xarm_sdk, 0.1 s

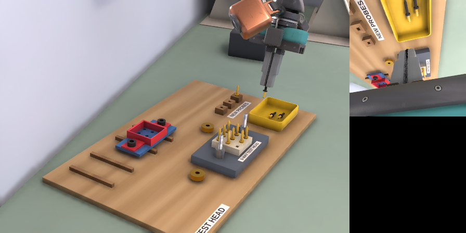R 584 150 111, -1 35 -94, -100 -2 0, 3. Camera 200 1178 575, 46 -76 -46, -84 -53 5
arm.set_servo_cartesian([584.5, 149.7, 111.3, 179.9, 20.3, -89.2])
arm.set_gripper_position(26)

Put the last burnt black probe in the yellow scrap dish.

arm.set_servo_cartesian([587.0, 129.2, 63.7, 179.8, 24.9, -89.7])
arm.set_gripper_position(0)
